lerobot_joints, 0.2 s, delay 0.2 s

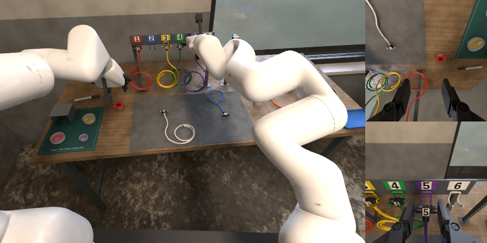R joints 42 40 -32 76 -24 1 45, 821 -35 312, 92 13 -36, 14 -99 0, 39. L joints -7 -7 13 121 -2 42 -167, 590 278 236, 41 0 -91, -9 99 -4, 54. Camera -23 2 704, 68 2 -73, 3 -100 0
{"right_j1.pos": 41.8, "right_j2.pos": 39.7, "right_j3.pos": -31.6, "right_j4.pos": 76.3, "right_j5.pos": -23.7, "right_j6.pos": 1.4, "right_j7.pos": 44.8, "right_grip.pos": 44, "left_j1.pos": -7.0, "left_j2.pos": -6.6, "left_j3.pos": 12.9, "left_j4.pos": 120.8, "left_j5.pos": -1.7, "left_j6.pos": 41.7, "left_j7.pos": -166.9, "left_grip.pos": 61}

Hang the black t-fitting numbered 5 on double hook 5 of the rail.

{"right_j1.pos": 36.0, "right_j2.pos": 46.2, "right_j3.pos": -26.3, "right_j4.pos": 66.5, "right_j5.pos": -21.5, "right_j6.pos": 3.8, "right_j7.pos": 42.0, "right_grip.pos": 33, "left_j1.pos": -7.0, "left_j2.pos": -6.6, "left_j3.pos": 12.9, "left_j4.pos": 120.8, "left_j5.pos": -1.7, "left_j6.pos": 41.7, "left_j7.pos": -166.9, "left_grip.pos": 61}
